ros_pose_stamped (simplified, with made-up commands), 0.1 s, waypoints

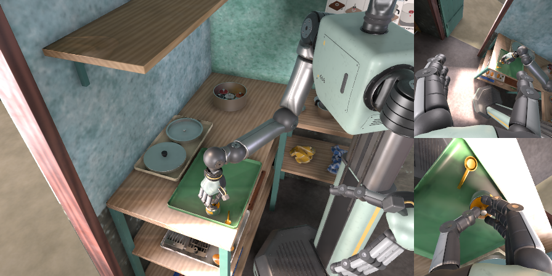R 500 -10 61, 5 2 -100, 92 40 5, 9, tips 0 -13 144, 23 6 145, 0 13 147, -23 9 145. L 332 449 525, 66 -40 -64, -30 -92 27, 126, tips 0 76 145, 23 -74 147, 0 -74 147, -23 -74 147. Base. Camera 609 730 1026, -10 -75 -65, -99 16 -4
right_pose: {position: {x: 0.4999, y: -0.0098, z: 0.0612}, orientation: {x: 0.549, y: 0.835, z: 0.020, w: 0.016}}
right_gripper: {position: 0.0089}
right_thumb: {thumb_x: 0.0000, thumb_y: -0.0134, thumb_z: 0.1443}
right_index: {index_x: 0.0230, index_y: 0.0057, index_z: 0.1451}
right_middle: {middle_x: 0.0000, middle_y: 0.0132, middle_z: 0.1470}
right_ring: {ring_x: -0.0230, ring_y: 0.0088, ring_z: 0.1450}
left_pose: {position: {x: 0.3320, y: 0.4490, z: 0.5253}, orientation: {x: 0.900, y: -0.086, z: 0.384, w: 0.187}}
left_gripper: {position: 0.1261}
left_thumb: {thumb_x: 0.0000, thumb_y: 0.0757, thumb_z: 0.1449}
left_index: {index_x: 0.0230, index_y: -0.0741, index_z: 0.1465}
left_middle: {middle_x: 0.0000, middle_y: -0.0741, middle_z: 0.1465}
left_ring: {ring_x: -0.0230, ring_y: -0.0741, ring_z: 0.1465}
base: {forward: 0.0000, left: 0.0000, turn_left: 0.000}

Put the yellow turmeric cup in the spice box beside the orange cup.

right_pose: {position: {x: 0.5003, y: -0.0106, z: 0.0658}, orientation: {x: 0.549, y: 0.835, z: 0.020, w: 0.016}}
right_gripper: {position: 0.0119}
right_thumb: {thumb_x: 0.0000, thumb_y: -0.0144, thumb_z: 0.1443}
right_index: {index_x: 0.0230, index_y: 0.0077, index_z: 0.1452}
right_middle: {middle_x: 0.0000, middle_y: 0.0142, middle_z: 0.1470}
right_ring: {ring_x: -0.0230, ring_y: 0.0109, ring_z: 0.1450}
left_pose: {position: {x: 0.3322, y: 0.4494, z: 0.5251}, orientation: {x: 0.900, y: -0.086, z: 0.384, w: 0.187}}
base: {forward: 0.0002, left: 0.0003, turn_left: 0.000}
